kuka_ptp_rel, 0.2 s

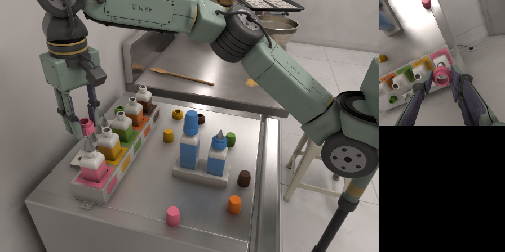R joints 17 124 -92 61 -59 104 -108, 780 179 199, 0 0 -100, 41 91 0, 34. Torso joints 572. Base. Camera 466 581 538, 19 -79 -58, -96 -26 5

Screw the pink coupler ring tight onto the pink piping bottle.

PTP_REL {A1 1.58, A2 -2.87, A3 2.43, A4 3.73, A5 -2.81, A6 -1.06, A7 2.21}
GRIP(28.2)
SET_torso({t1 0.8})
